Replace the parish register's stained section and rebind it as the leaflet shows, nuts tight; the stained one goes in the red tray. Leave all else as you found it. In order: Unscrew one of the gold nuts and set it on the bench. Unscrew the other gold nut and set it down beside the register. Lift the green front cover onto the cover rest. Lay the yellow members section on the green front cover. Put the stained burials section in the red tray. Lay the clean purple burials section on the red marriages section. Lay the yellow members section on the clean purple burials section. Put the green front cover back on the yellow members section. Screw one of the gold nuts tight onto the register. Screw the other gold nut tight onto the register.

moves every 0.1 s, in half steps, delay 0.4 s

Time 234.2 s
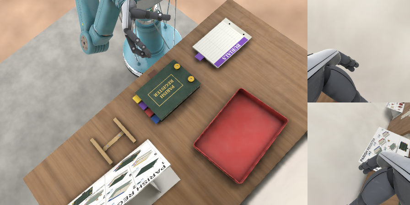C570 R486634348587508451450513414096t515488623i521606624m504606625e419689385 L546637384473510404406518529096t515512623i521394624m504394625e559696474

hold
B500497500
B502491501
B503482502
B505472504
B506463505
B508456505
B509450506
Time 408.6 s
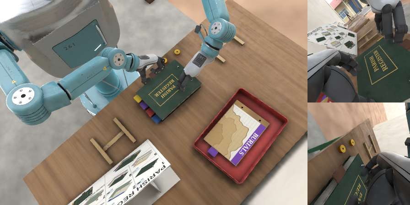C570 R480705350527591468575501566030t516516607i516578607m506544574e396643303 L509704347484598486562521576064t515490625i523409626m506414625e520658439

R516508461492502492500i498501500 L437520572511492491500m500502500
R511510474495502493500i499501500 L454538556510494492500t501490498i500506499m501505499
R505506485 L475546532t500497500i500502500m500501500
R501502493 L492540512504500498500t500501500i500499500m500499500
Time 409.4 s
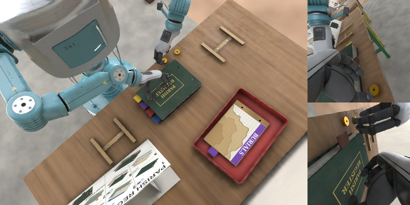C570 R485709335538582458575500566030t516516607i516578608m506544574e393648300 L488710377500600499551501586035t516478624i523427625m506428625e512653467

L501514497t500494500i500506500m500505500
L503526497t500488500i500512500m500511500
L501530497t500488500i500512500m500511500
L500524500t500489500i500512500m500512500
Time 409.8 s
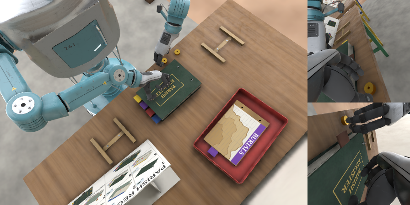C570 R485709335538582457575500566030t516516607i516578608m506544574e392648299 L487713377500600500551500586042t515482624i524425625m506425625e512653466

L500514500t500491500i500506500m500505500
L500506500t500502500i500500499m500505500
Lt500496498i499504498m500501499
Lt501488496i499508498m500504498
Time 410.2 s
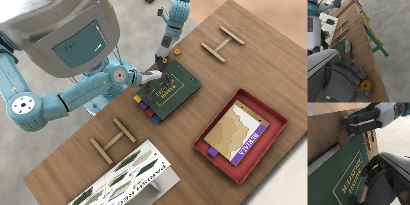C570 R485709335538582457575500566030t516516607i516578608m506544574e392648299 L488718377500600500552500586020t515471624i524436626m506435625e513655465

Lt502480493i498511497m500506496
Lt502479493i498511497m500507497
Lm500507497
Lt502481494
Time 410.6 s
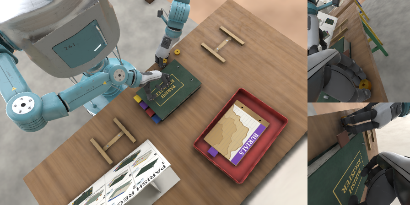C570 R485709335538582457575500566030t516516607i516578608m506544574e392648299 L488719377500600500552500586018t515472625i524438625m506439625e513655465

hold
Li498511496
hold
hold
L500480500498492501500
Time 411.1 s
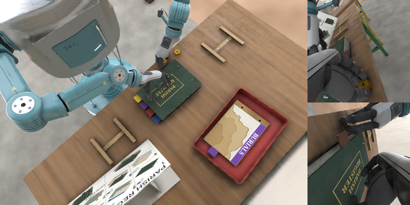C570 R485709335538582457575500566030t516516607i516578608m506544574e392648299 L488719377500600500551500586016t515470624i524439626m506440625e513655465

L500456500498484501500
L502436499500476500500
R500502500 L508430494500470500500
R500506500 L521446483500466500500
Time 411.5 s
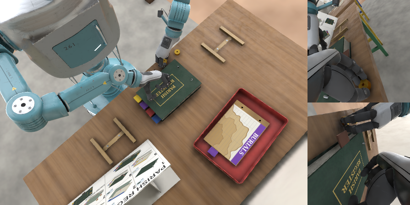C570 R485709335538582457575500566030t516516607i516578608m506544574e392648299 L488718377500600500551500586016t515470624i525439625m506439625e513655465

R501512502498500501500 L534470473501464502500
R500516500e503504503 L544490464501464502500
R500516500e503506501 L546498461500464500500
R500514500e501510502 L546500461499464498500t504481494m499508497e516500471
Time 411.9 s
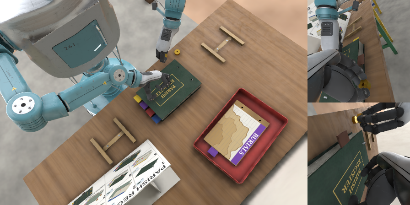C570 R485710335538582457575500566030t516516607i516578608m506544574e392648299 L489705376500600499534500594016t515470624i525439625m506439625e511652468

R500514500e500512500 L545500464499466498500
R500512500e500508500 L536498472500472500500
R500514500t501500500e500508500 L525502481500480500500
Re500506500 L513500490
